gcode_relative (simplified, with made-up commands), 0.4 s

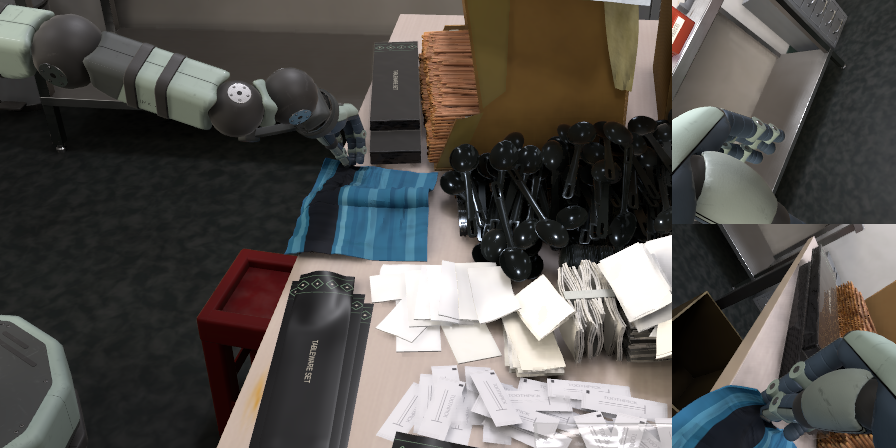R 433 -703 28, 21 -15 -97, 92 38 14, 0, tips 11 40 104, 19 42 105, 4 44 106, -10 38 102. L 552 -15 171, 0 0 -100, -100 0 0, 81, tips 13 10 103, 18 -89 104, 3 -89 105, -11 -90 102. Camera -459 -1480 725, 61 55 -56, 63 -77 -7

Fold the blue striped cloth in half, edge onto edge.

T1 G91 G1 X-14.7 Y-26.0 Z17.5 A-1.6 B-14.0 C-1.6 S0.0
